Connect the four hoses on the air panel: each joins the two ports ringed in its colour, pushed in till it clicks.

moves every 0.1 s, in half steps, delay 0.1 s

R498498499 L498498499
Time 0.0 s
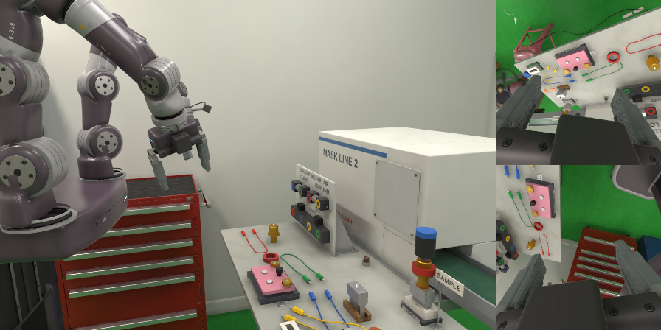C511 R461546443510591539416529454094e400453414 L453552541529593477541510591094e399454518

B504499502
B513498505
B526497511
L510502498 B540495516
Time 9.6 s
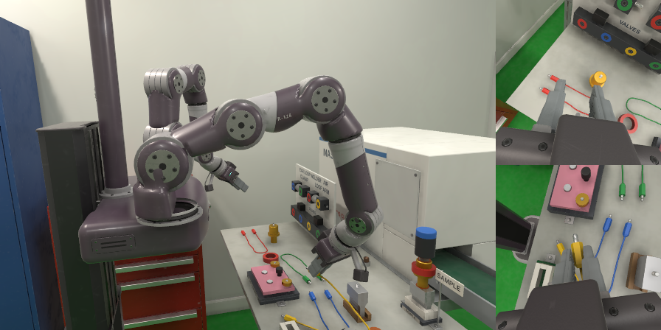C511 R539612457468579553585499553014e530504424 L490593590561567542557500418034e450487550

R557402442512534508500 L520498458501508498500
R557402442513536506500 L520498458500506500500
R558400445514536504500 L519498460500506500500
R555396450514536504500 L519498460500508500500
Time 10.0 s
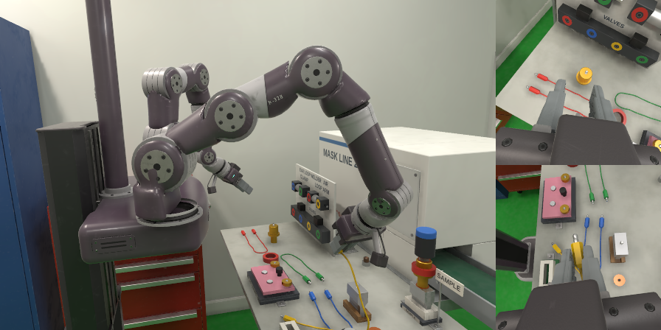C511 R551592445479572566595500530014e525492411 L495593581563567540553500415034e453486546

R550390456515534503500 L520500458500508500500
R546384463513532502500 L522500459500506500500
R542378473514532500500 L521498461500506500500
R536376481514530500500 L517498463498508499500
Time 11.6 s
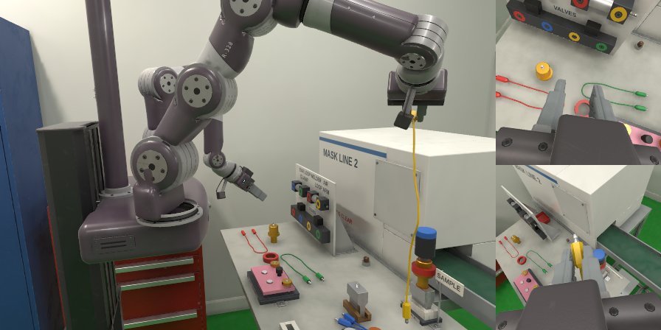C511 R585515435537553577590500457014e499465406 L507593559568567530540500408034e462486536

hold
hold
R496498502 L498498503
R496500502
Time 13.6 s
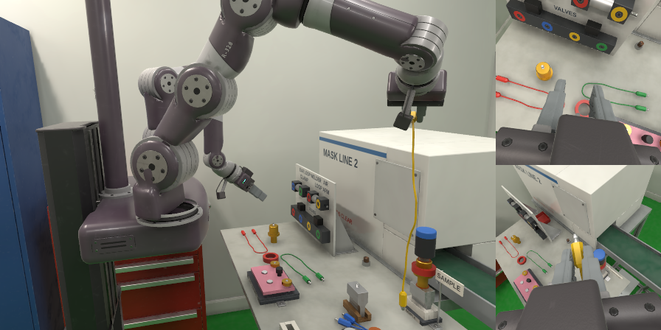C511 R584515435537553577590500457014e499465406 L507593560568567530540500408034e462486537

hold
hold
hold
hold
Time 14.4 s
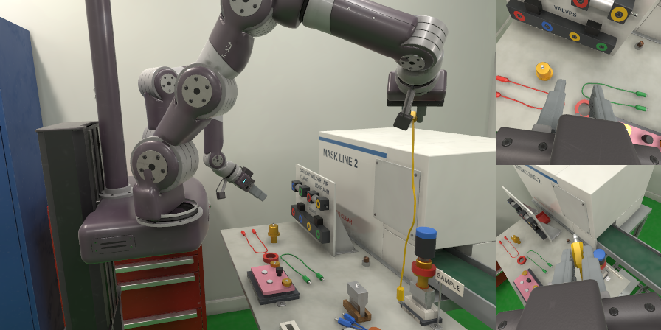C511 R584515435537553577590500457014e499465406 L507593560568567530540500408034e462486537

hold
hold
hold
hold
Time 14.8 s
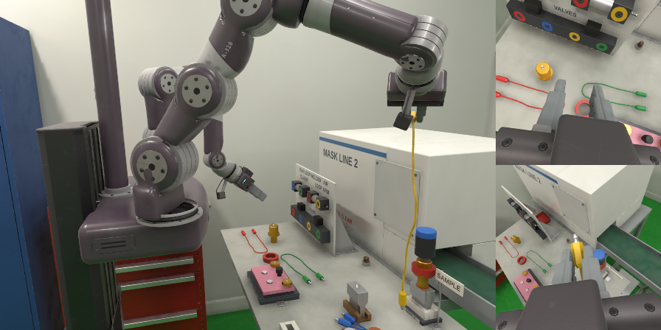C511 R584515435537553577590500457014e499465406 L507593560568567530540500408034e462486537

hold
hold
hold
hold
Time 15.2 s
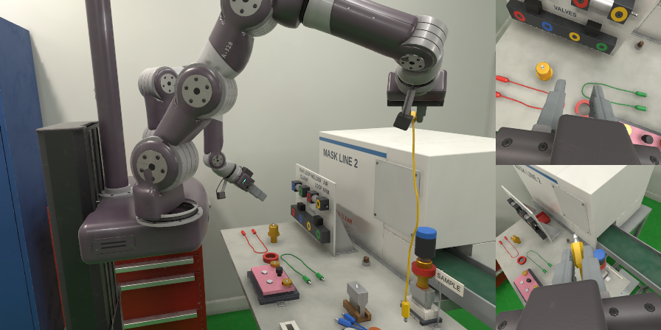C511 R584515435537553577590500457014e499465406 L507593560568567530540500408034e462486537

hold
hold
hold
hold
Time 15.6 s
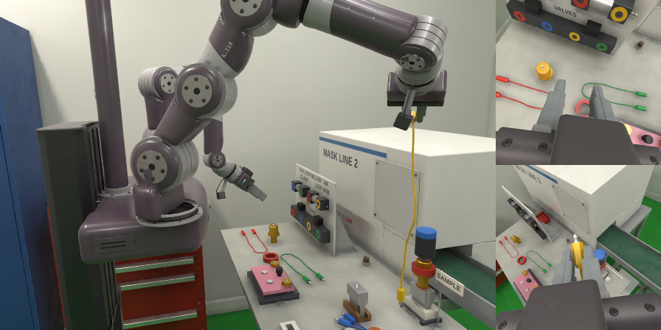C511 R584515435537553577590500457014e499465406 L507593560568567530540500408034e462486537

hold
hold
hold
hold
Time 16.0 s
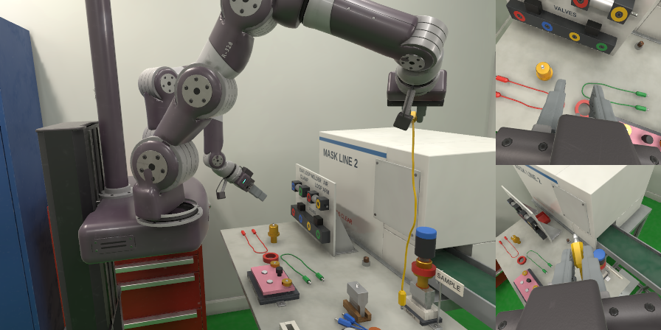C511 R584515435537553577590500457014e499465406 L507593560568567530540500408034e462486537

hold
hold
hold
hold
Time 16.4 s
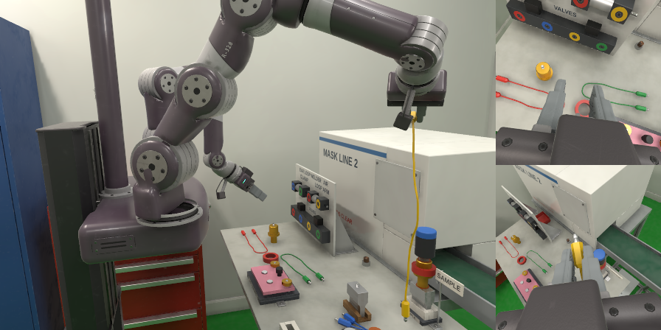C511 R584515435537553577590500457014e499465406 L507593560568567530540500408034e462486537

hold
hold
hold
hold
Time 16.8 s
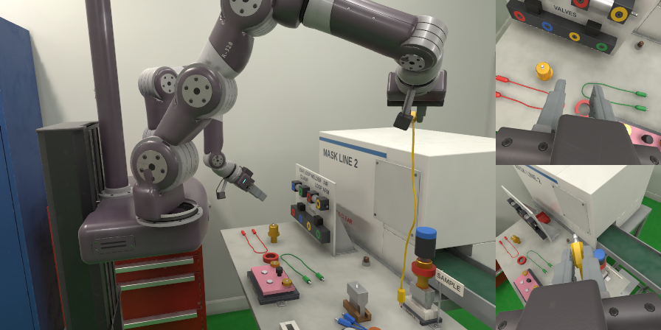C511 R584515435537553577590500457014e499465406 L507593560568567530540500408034e462486537

hold
hold
hold
hold
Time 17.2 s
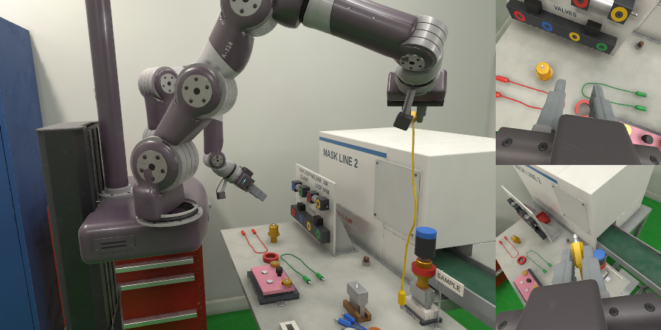C511 R584515435537553577590500457014e499465406 L507593560568567530540500408034e462486537

hold
hold
hold
hold
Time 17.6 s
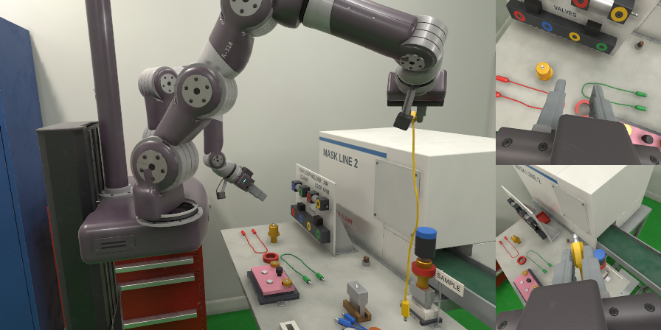C511 R584515435537553577590500457014e499465406 L507593560568567530540500408034e462486537

hold
hold
hold
hold
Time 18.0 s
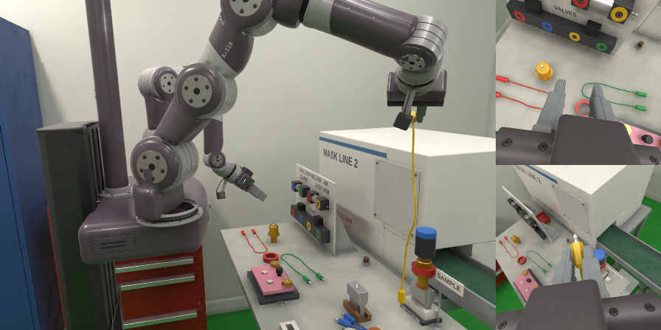C511 R584515435537553577590500457014e499465406 L507593560568567530540500408034e462486537

hold
hold
hold
hold
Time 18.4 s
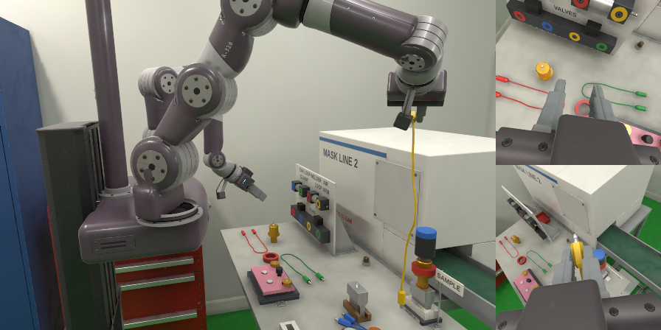C511 R584515435537553577590500457014e499465406 L507593560568567530540500408034e462486537

hold
hold
hold
hold
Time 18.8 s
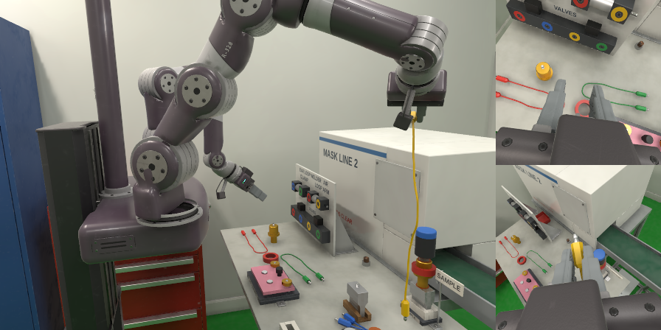C511 R584515435537553577590500457014e499465406 L507593560568567530540500408034e462486537

hold
hold
hold
hold
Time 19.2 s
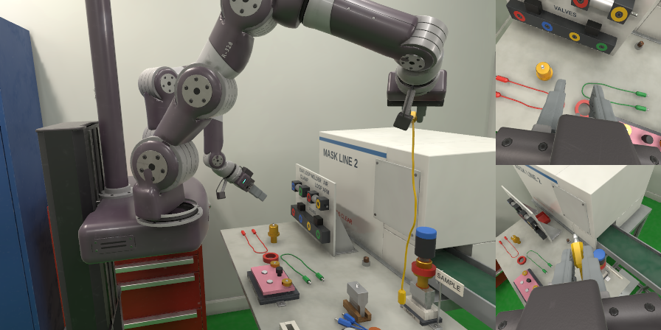C511 R584515435537553577590500457014e499465406 L507593560568567530540500408034e462486537

hold
hold
hold
hold
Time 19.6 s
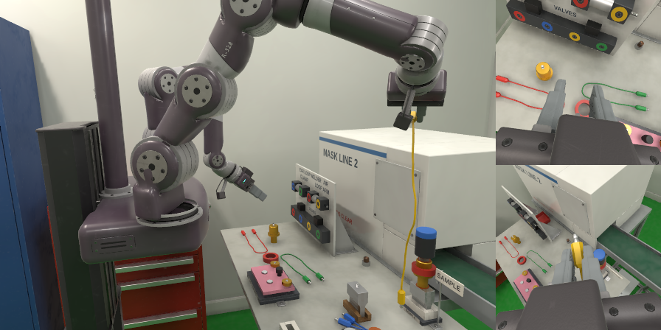C511 R584515435537553577590500457014e499465406 L507593560568567530540500408034e462486537

hold
hold
hold
hold
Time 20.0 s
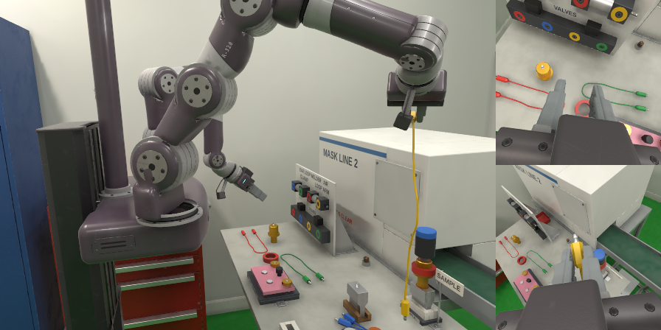C511 R584515435537553577590500457014e499465406 L507593560568567530540500408034e462486537

hold
hold
hold
hold
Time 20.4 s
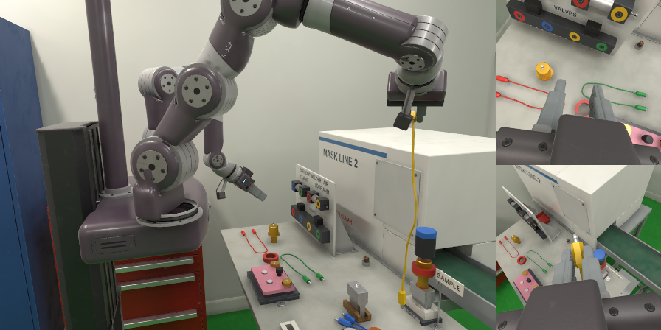C511 R584515435537553577590500457014e499465406 L507593560568567530540500408034e462486537

hold
hold
hold
hold
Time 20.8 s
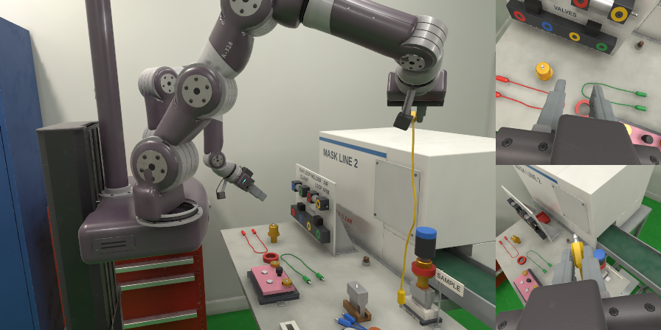C511 R584515435537553577590500457014e499465406 L507593560568567530540500408034e462486537

hold
hold
hold
hold
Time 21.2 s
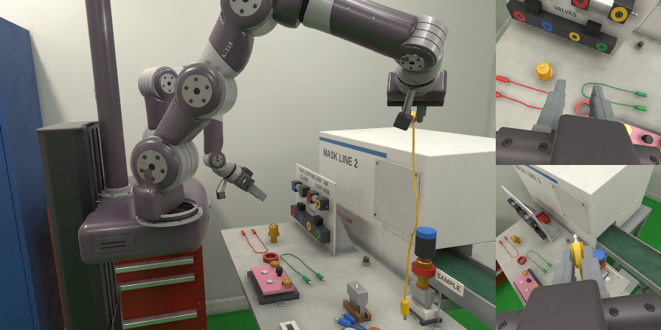C511 R584515435537553577590500457014e499465406 L507593560568567530540500408034e462486537

hold
hold
hold
B500502500
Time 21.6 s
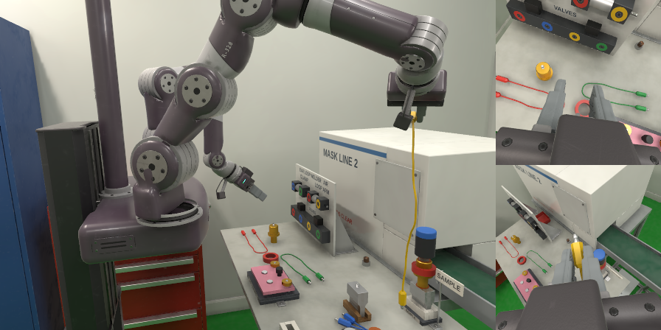C511 R584515435537553577590500457014e499465406 L507593560568567530540500408034e462486537

B500508500
B501518500
B501529499
B501540499
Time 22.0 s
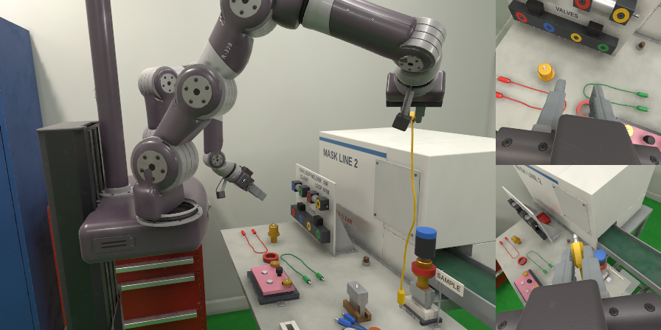C511 R584516436537552577590500457014e498465410 L507593562568567530540500408034e461486540

B501550499
B502557499
B502562499
L498498499 B502566499
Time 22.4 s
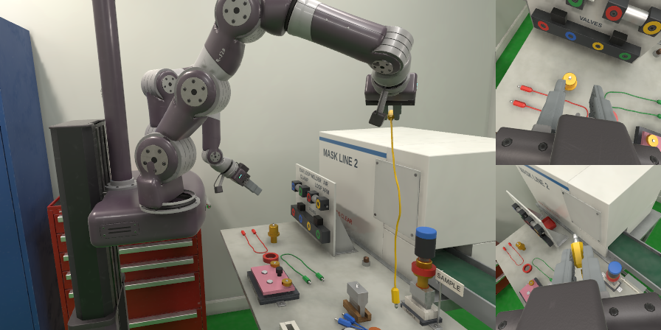C511 R581515454537553577590500457014e494465429 L504593579568567530540500408034e458486560

B502569499
B502569499
B502567499
B502564499
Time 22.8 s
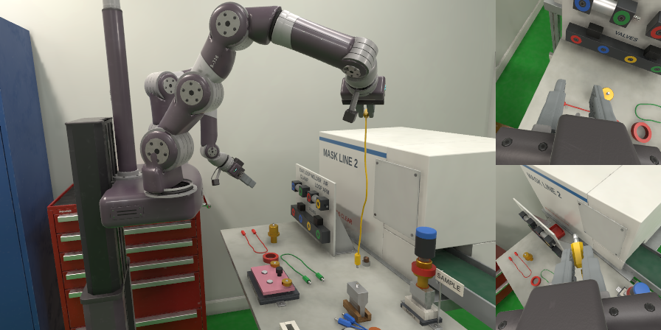C511 R575515484537553576590500456014e489465456 L498593610568567530540500408034e453486587

B502559499
B501552499
B501543499
L500496493502500501500 B501533500
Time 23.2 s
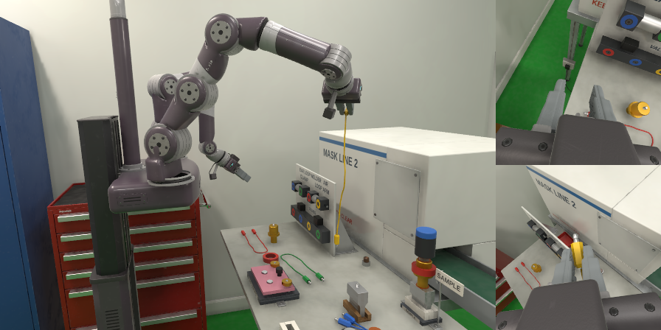C511 R570515510537553576590500456014e484465481 L493593635569567529539500408034e448486612

B501523500
L500496493 B500512500
hold
R497498493
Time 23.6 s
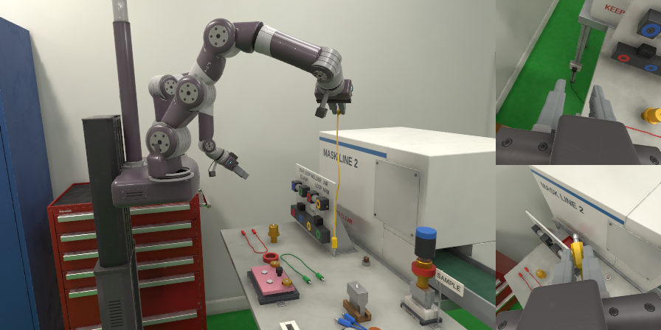C511 R568515520537553576590500456014e482466491 L492593645568567529539500408034e446486622

hold
hold
hold
hold
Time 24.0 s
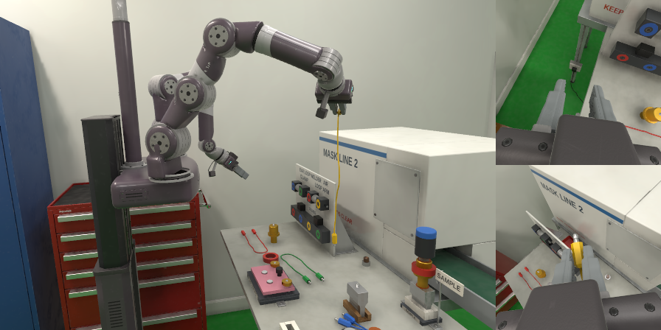C511 R568515518537553576590500456014e482465491 L492593644568567530539501408034e446486622

hold
hold
hold
hold
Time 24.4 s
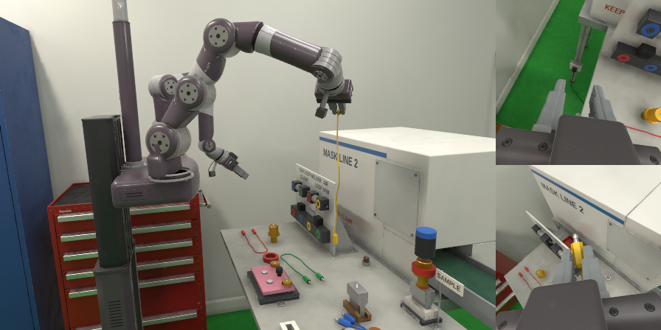C511 R568515519537553576590500456014e482465491 L492593645568567530539500408034e446486622

hold
hold
hold
hold
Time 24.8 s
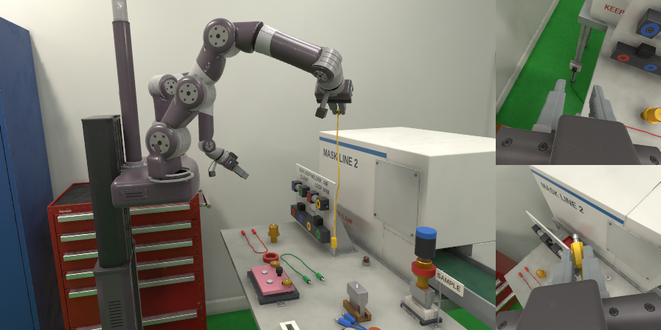C511 R568515519537553576590500456014e482465491 L492593645568567530539501408034e446486622

hold
hold
hold
hold
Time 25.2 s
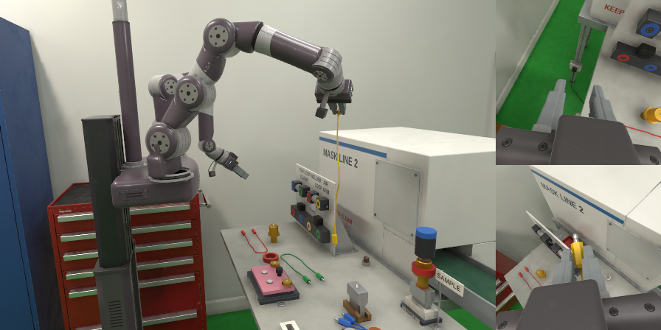C511 R568515519537553576590500456014e482465491 L492593645568567530539500408034e446486622

hold
hold
hold
hold
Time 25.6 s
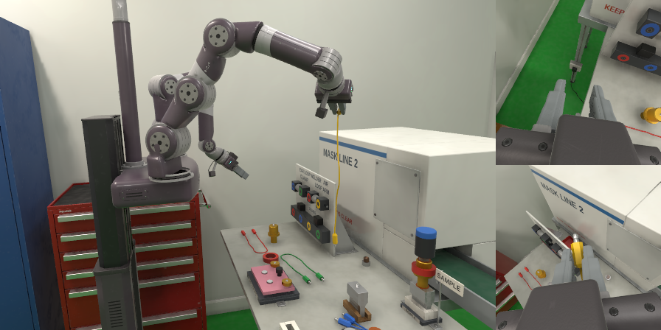C511 R568515519537553576590500456014e482465491 L492593645568567530539500408034e446486622

hold
hold
hold
hold
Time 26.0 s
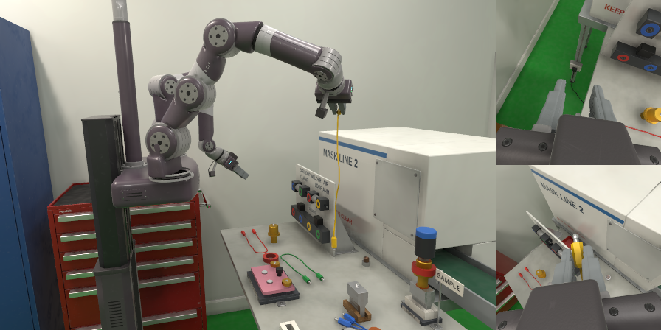C511 R568515519537553576590500456014e482465491 L492593645568567530539500408034e446486622

hold
hold
hold
hold
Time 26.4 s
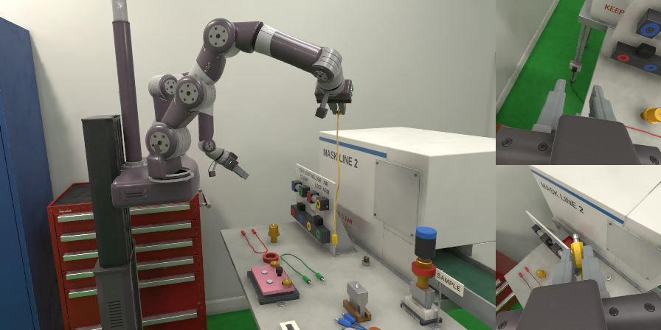C511 R568515519537553576590500456014e482465491 L492593645568567530539500408034e446486622

hold
hold
hold
hold
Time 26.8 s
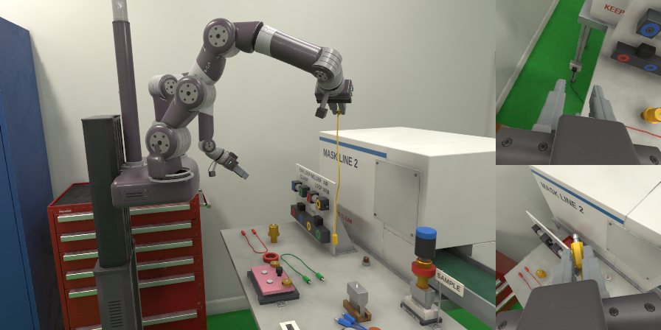C511 R568515519537553576590500456014e482465491 L492593645568567530539500408034e446486622

hold
hold
hold
hold
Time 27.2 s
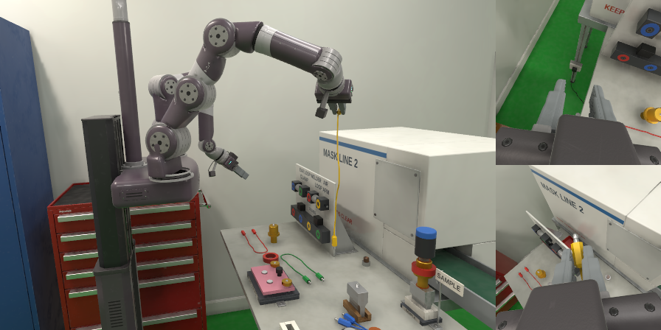C511 R568515519537553576590500456014e482465491 L492593645568567530539500408034e446486622

hold
hold
hold
hold
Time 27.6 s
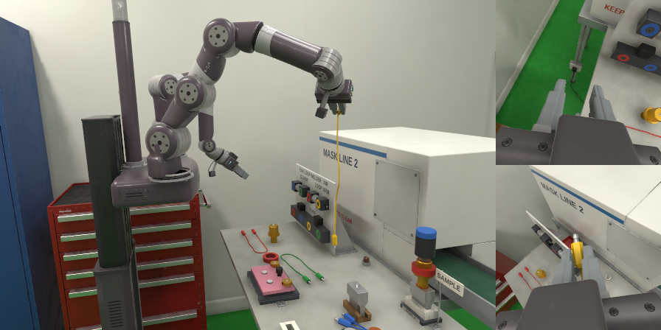C511 R568515519537553576590500456014e482465491 L492593645568567530539500408034e446486622

hold
hold
R504520500497504501500
R512544500496510502500
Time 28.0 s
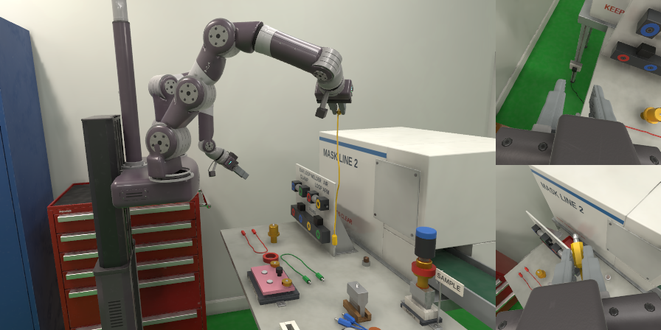C511 R568515519537553576590500456014e482465491 L492593645568567530539500408034e446486622

R518572502493518503500
R520594506492524505500
R517612511490530505500
R510620518490534505500
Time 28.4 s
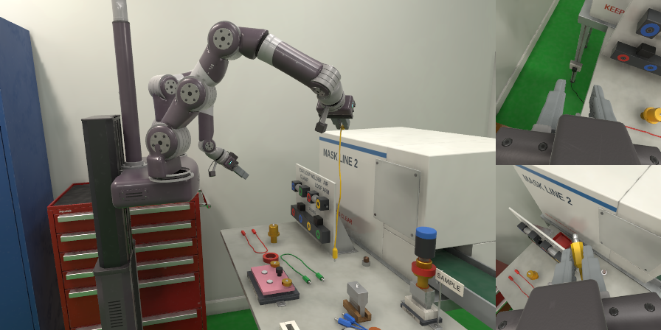C511 R572530520544556570584501446014e485467492 L492593645568567530539501408034e446486622

R497620527488538507500
R483618534489540510500
R466612542489540510500
R451606550489540510500
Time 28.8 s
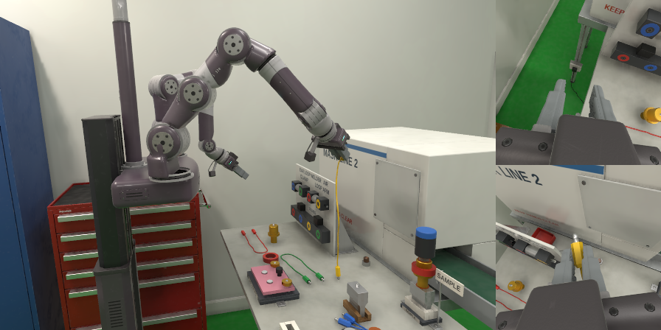C511 R573555525557563553568501426014e490471499 L492593645568567530539501408034e446486622

R437594557491540511500
R426584560492538512500
R421576561492536512500
R421572561494534510500
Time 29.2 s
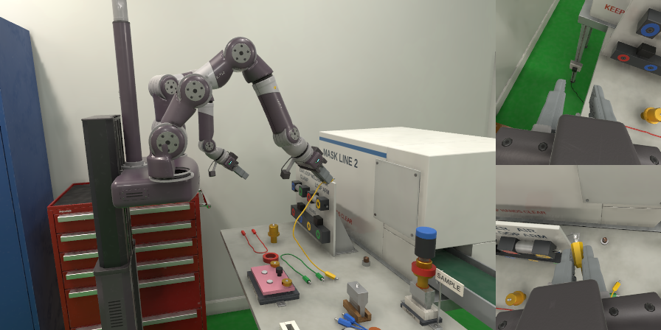C511 R561576537564570532544501410014e491475513 L492593645568567530539501408034e446486622

R424574563494532510500
R428578563495528511500
R432582566498522511500
R436584566499516509500
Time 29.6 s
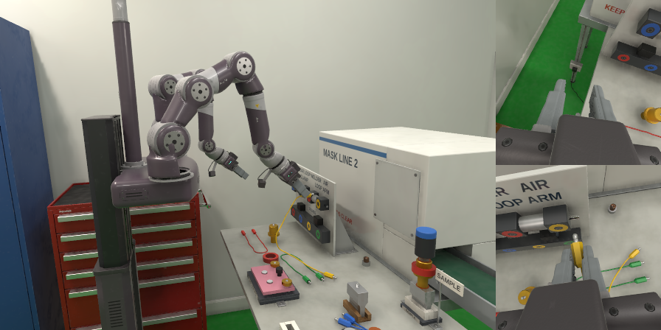C511 R545592552563576515523499403014e490482533 L492593645568567530539500408034e446486622

R447590568499510509500e498572589 Le498500499
R457594567499502509500e500580578
R472596565499494509500e501586562
R488594563501490510500e504586545
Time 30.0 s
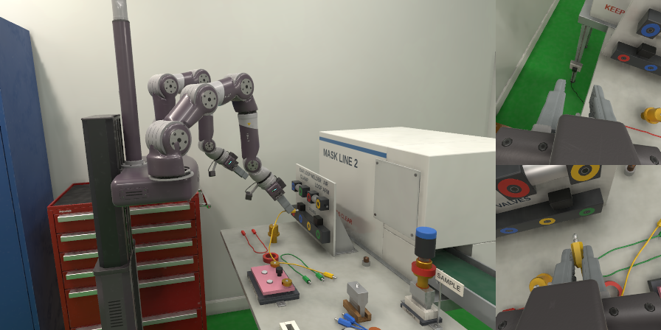C511 R534612567559581508516499401014e488498552 L492593645568567530539500408034e446486621

R510580554502492508500e511576531
R530562543502494504500
R538540529
R538522515502498501500
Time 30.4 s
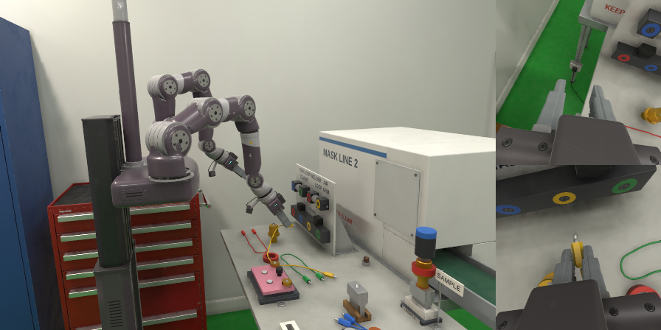C511 R535630579554584511521499402014e490515559 L492593645568567530539500408034e446486621

R527506506
hold
hold
hold
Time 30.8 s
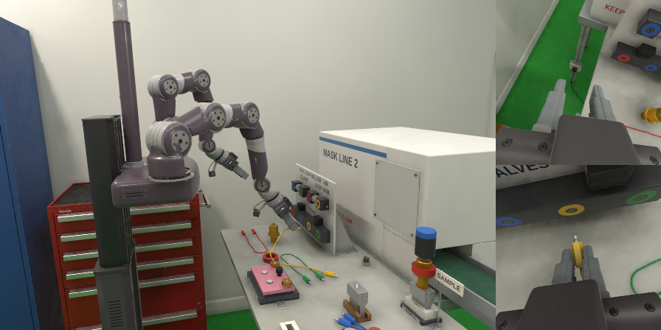C511 R541633581553584512522500402014e493519559 L492593645568567530539500408034e446486621

hold
hold
hold
R500496496
hold
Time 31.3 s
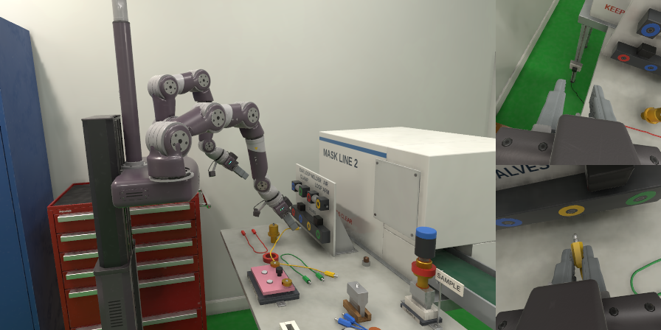C511 R541633581553584512522500402014e493519559 L492593645568567529539500408034e446486621

hold
hold
R509498501502502494500
R519498503503502488500
R526498505504502486500
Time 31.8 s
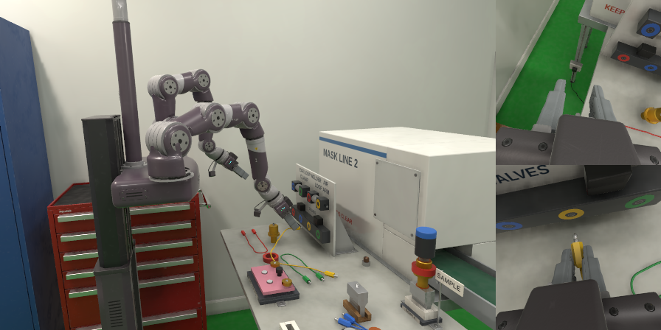C511 R542632581556582512521500402014e493519558 L492593645568567530539500408034e446486621

R527498506503502488500
R524498503
R519496503
R516498501
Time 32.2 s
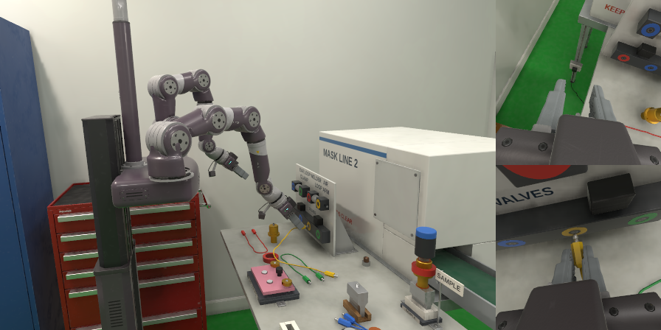C511 R548632583561578512520500402014e494523558 L492593645568567529539500408034e446486621

R518498502
R522494502502500497500
R527494506502502494500
R530494505503502492500
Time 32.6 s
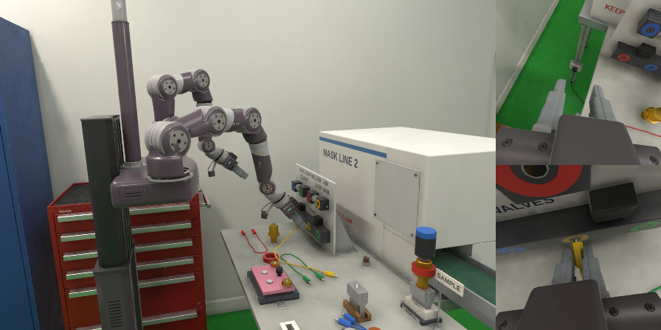C511 R550633583560579513521500402014e495524558 L491593645568567530539500408034e446486621

R533494507504500491500
R536490507
R536486507
R533490507
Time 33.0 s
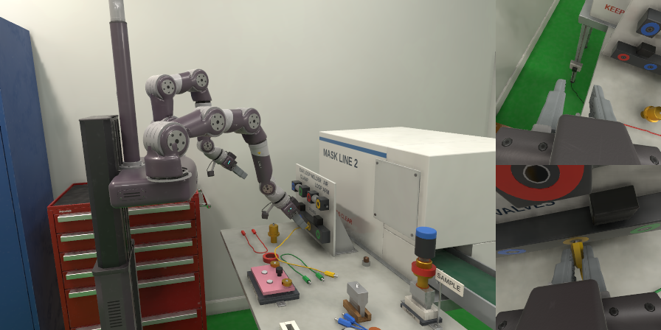C511 R551632583561578513521500402014e495524557 L490593645569567530539500408034e446486621

R524498503
R513498501502502494500
R504500498501502498500
R499500497500502500500
